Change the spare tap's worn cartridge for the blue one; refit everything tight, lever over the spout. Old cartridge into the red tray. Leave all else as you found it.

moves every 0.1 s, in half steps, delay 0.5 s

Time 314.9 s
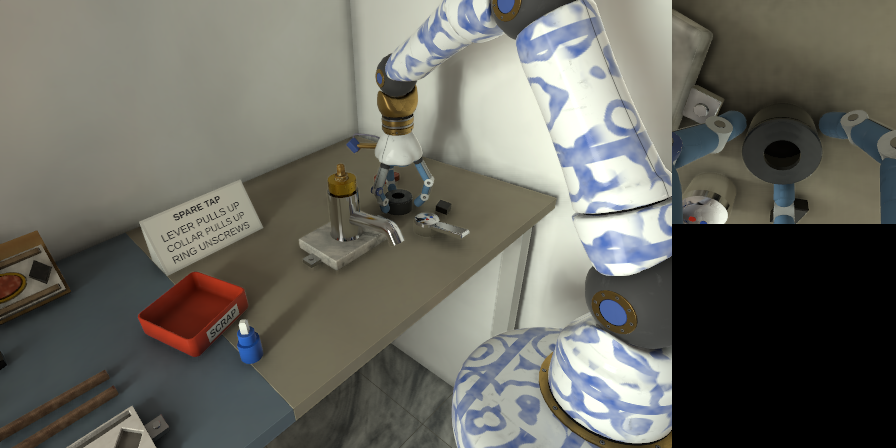C533 R525614449500600500573500568065t500458646i534520646m465520646e557517382

R477392476498568500500t500505499i494497499m507496499
R461406458498570500500t500499500i502501500m499501500
R440440440500570500500
R426468424500570500500
R419488419498570500500
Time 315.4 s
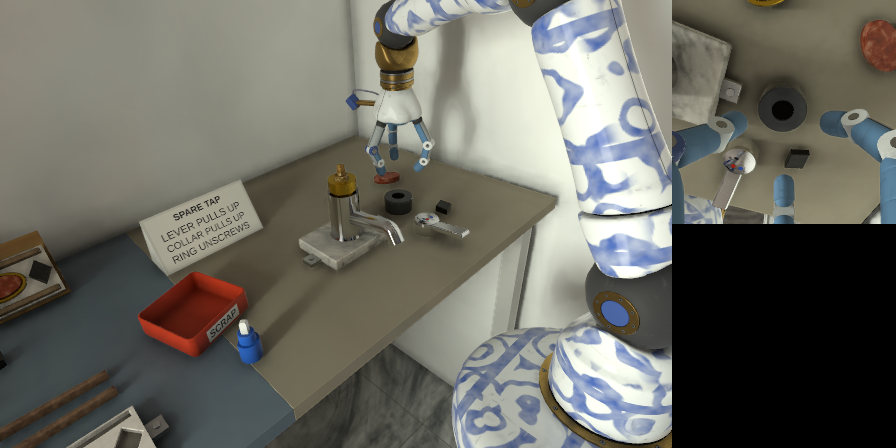C533 R524589448500600501589500546061t500461646i533519646m467519646e558513375

R420496421498568500500
R436504435500554500500
R456508454500536502500
R479506478500518502500
R493502494
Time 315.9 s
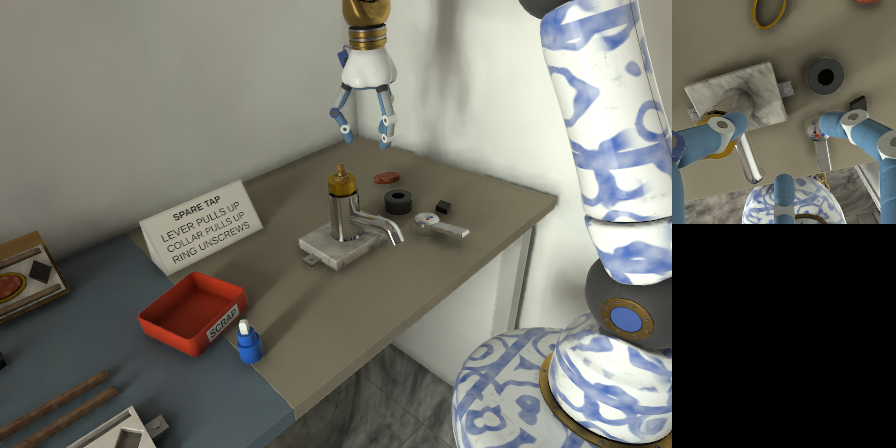C533 R510574434500600501599500488063t500460646i534520646m466520646e556510367

hold
hold
hold
hold
R500502500
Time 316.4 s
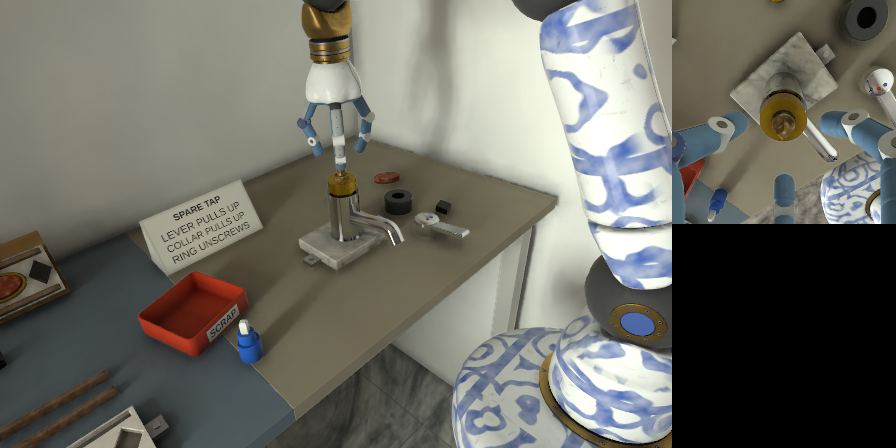C533 R497575421500600500589500454063t500460646i534520646m466520646e553510361

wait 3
R502520500t500501500i498499500m502499500
R502540500t500508499i490495498m509494498
R500548500t500502500i498499500m502498500
R500544500t500508498i491495498m509495498
R502534500t500501500i500500501m500500501
